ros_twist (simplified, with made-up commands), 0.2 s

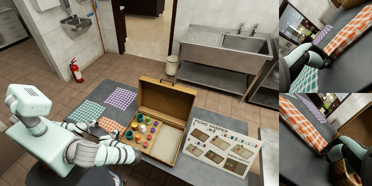R 361 -107 818, 25 0 -97, 97 0 25, 0, tips 12 32 104, 18 43 105, 4 43 104. L 362 114 819, 25 0 -97, -97 0 -25, 0, tips 14 -36 102, 17 -48 105, 3 -46 104. Base. Camera -100 -620 1944, 62 36 -70, 46 -89 -5

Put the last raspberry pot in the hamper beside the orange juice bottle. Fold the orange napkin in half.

right_twist: {linear: {x: 0.000, y: 0.000, z: 0.000}, angular: {x: 0.00, y: 0.00, z: 0.00}}
right_gripper: {position: 0.024}
right_thumb: {thumb_x: -0.003, thumb_y: -0.054, thumb_z: 0.007}
right_index: {index_x: -0.002, index_y: 0.047, index_z: -0.002}
right_middle: {middle_x: -0.004, middle_y: 0.033, middle_z: 0.000}
left_twist: {linear: {x: 0.000, y: 0.000, z: 0.000}, angular: {x: 0.00, y: 0.00, z: 0.00}}
left_gripper: {position: 0.023}
left_thumb: {thumb_x: 0.001, thumb_y: 0.050, thumb_z: 0.009}
left_index: {index_x: 0.000, index_y: -0.039, index_z: 0.008}
left_middle: {middle_x: 0.000, middle_y: -0.032, middle_z: 0.004}
cmd_vel: {linear: {x: 0.000, y: 0.000}, angular: {z: 0.00}}
